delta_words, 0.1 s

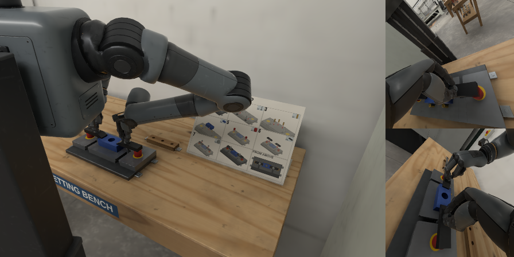R -258 530 858, 0 100 -1, -64 1 77, 9, tips 18 34 123, 24 58 125, 6 61 125, -14 43 56. L -411 528 946, 1 100 0, 8 0 100, 10, tips 17 -31 123, 24 -57 125, 6 -58 125, -13 -42 57. Base. Camera 637, 1 49 87, 100 -2 0

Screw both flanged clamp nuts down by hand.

R right 2 down 1 away 2 cw 19 close 9t502525490i499488496m500486493r500500500 L right 2 down 1 away 2 cw 13 close 10t503475490i499513495m500513494r500501500 B500500500
